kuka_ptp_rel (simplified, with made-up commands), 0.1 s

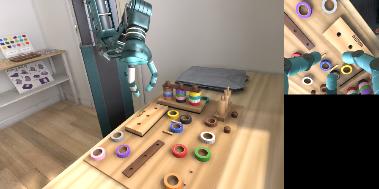R joints -23 -1 129 -34 -102 -136, 374 60 188, 0 0 -100, -81 59 0, 40, tips 0 -28 152, 24 14 152, -24 14 152. Torso joints 765. Base. Camera 893 -65 436, -87 22 -45, 29 95 -10

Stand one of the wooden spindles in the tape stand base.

PTP_REL {A1 0.05, A2 0.14, A3 0.03, A4 0.01, A5 -0.13, A6 -0.13}
GRIP(39.8)
SET_torso({t1 -9.2})
